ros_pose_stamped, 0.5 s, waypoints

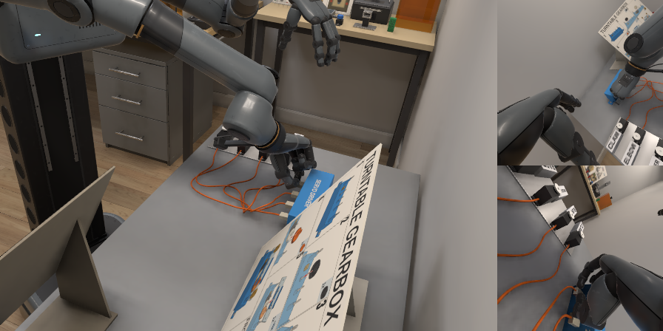R 637 211 31, 46 15 -88, -23 97 4, 0, tips 17 35 108, 25 58 110, 6 45 63, -14 43 56. L 491 354 246, 0 0 -100, -100 0 0, 96, tips 17 13 122, 29 -106 123, 6 -107 125, -18 -107 121. Base. Camera 1064 -432 564, -56 62 -55, 71 70 8
right_pose: {position: {x: 0.6368, y: 0.2112, z: 0.0312}, orientation: {x: -0.106, y: 0.963, z: 0.050, w: 0.244}}
right_gripper: {position: 0.0000}
right_thumb: {thumb_x: 0.0172, thumb_y: 0.0349, thumb_z: 0.1076}
right_index: {index_x: 0.0249, index_y: 0.0577, index_z: 0.1097}
right_middle: {middle_x: 0.0056, middle_y: 0.0447, middle_z: 0.0634}
right_ring: {ring_x: -0.0136, ring_y: 0.0431, ring_z: 0.0563}
left_pose: {position: {x: 0.4905, y: 0.3541, z: 0.2459}, orientation: {x: -0.707, y: 0.707, z: 0.000, w: 0.000}}
left_gripper: {position: 0.0960}
left_thumb: {thumb_x: 0.0169, thumb_y: 0.0127, thumb_z: 0.1219}
left_index: {index_x: 0.0291, index_y: -0.1060, index_z: 0.1235}
left_middle: {middle_x: 0.0056, middle_y: -0.1069, middle_z: 0.1246}
left_ring: {ring_x: -0.0180, ring_y: -0.1070, ring_z: 0.1210}
base: {forward: 0.0000, left: 0.0000, turn_left: 0.000}

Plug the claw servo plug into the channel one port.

right_pose: {position: {x: 0.6472, y: 0.2126, z: 0.0317}, orientation: {x: -0.112, y: 0.958, z: 0.061, w: 0.256}}
right_thumb: {thumb_x: 0.0221, thumb_y: 0.0557, thumb_z: 0.0955}
right_index: {index_x: 0.0239, index_y: 0.0386, index_z: 0.0957}
right_middle: {middle_x: 0.0056, middle_y: 0.0447, middle_z: 0.0635}
right_ring: {ring_x: -0.0136, ring_y: 0.0431, ring_z: 0.0564}
left_pose: {position: {x: 0.4920, y: 0.3546, z: 0.2449}, orientation: {x: -0.707, y: 0.707, z: 0.000, w: 0.000}}
